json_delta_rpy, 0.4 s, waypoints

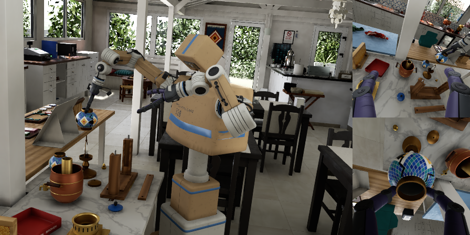R 429 -451 373, 31 -12 -94, 38 92 0, 52, tips 0 -35 146, 0 34 146. L 377 121 531, 58 -71 -40, -61 -71 35, 126, tips 0 75 146, 0 -74 147. Base. Camera 1001 1352 792, -52 -83 -22, -85 51 8

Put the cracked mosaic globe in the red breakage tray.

{"right": {"position": {"x": 0.0, "y": 0.5, "z": 1.2}, "grip": 0.30, "thumb": {"thumb_x": 0.0, "thumb_y": 17.5, "thumb_z": -4.0}, "index": {"index_x": 0.0, "index_y": -25.7, "index_z": -6.9}}, "left": {"position": {"x": 0.2, "y": 0.0, "z": 0.0}, "rotation": {"roll": 0.1, "pitch": 0.0, "yaw": 0.0}}, "base": {"forward": 25.2, "left": 33.6, "turn_left": 0.0}}
